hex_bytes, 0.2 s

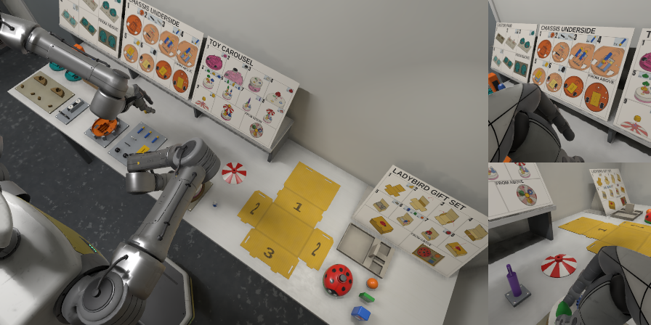R -197 1117 543, 11 81 57, 99 -2 -16, 5, tips 16 35 134, 17 65 136, 7 48 70, -11 46 62. L -303 872 701, 44 88 16, 34 0 -94, 12, tips 15 -31 134, 16 -71 135, 7 -47 80, -11 -43 71. Base. Camera 2015, 4 88 48, 100 -4 0

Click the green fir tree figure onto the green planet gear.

7DF801827800800800FFF8008008008008008008017FF7F0800800800800800800800800800E1D800800800800800800800800800800800800800800800
